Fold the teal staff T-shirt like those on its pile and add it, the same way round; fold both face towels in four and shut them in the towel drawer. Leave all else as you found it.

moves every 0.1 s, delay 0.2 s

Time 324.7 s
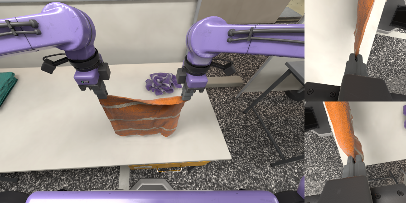C554 R530595323500600500495500600005e600525278 L459588319500600500505500400002e390531272 E500554

hold
hold
hold
hold
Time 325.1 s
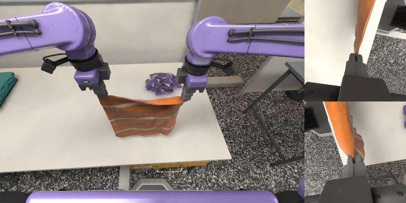C554 R530595323500600500495500600005e600525278 L460588319500600500505500400002e390531272 E500554

hold
hold
hold
hold
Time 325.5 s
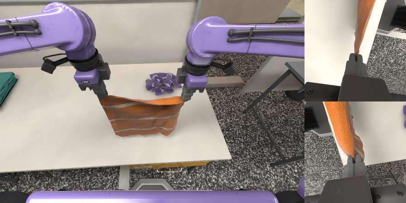C554 R530595323500600500495500600005e600526278 L460588319500600500505500400002e390531272 E500554

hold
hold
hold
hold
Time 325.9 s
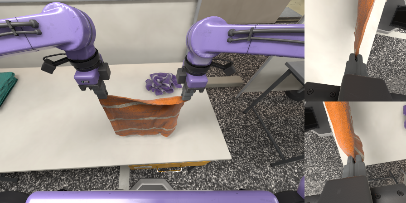C554 R530595323500600500495500600005e600526278 L460588319500600500505500400002e390531272 E500554

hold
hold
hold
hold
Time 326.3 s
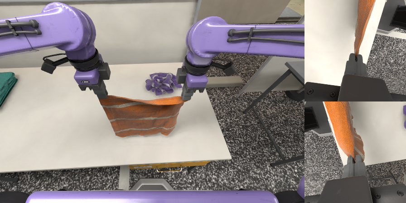C554 R530595323500600500495500600005e600526278 L460588319500600500505500400002e390531272 E500554

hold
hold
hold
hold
